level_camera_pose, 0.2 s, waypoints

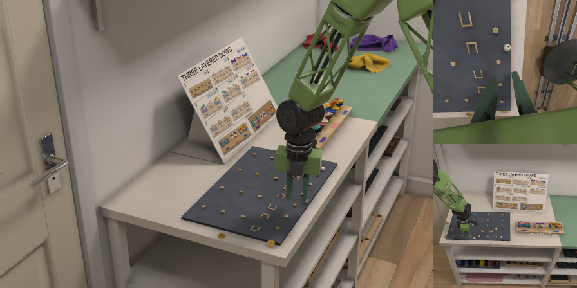R 182 860 1382, -1 100 0, 96 1 -27, 28. Base. Camera 910, -1 45 89, 100 3 0
R545715596499600500596501473028 B500500500

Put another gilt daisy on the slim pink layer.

R543717589499600500596501473028
